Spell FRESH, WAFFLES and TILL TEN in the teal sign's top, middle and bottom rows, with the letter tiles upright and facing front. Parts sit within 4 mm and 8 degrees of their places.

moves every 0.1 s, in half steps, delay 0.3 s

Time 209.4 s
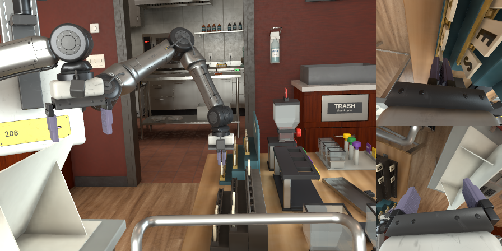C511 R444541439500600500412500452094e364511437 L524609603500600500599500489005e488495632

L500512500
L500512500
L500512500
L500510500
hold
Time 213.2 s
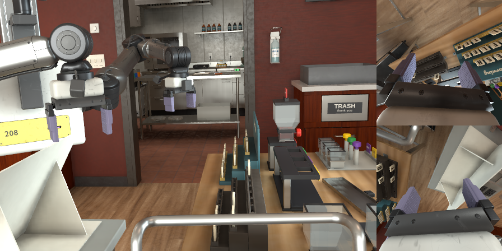C511 R444541439500600500412500452094e364511437 L487551590501600500568500573093e442498659

Le508508498
hold
L500500498
hold
hold
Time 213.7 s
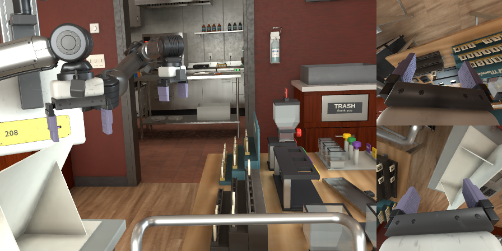C511 R444541439500600500412500452094e364511437 L482543589500600500558500581093e444504661

hold
hold
hold
hold
hold
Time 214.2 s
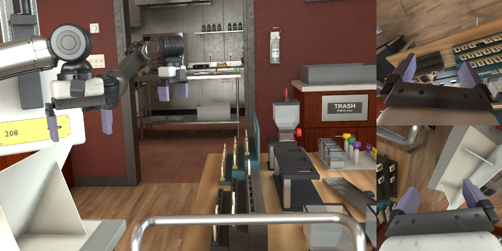C511 R444541439500600500412500452094e364511437 L482543589500600500559500581093e444504661

hold
hold
hold
hold
hold
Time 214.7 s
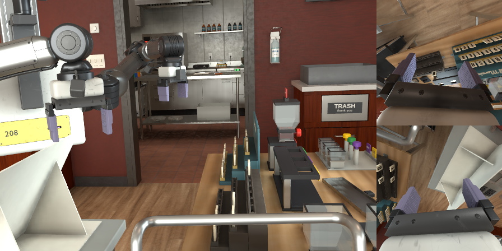C511 R444541439500600500412500452094e364511437 L482543588500600500559500581093e444504661

done
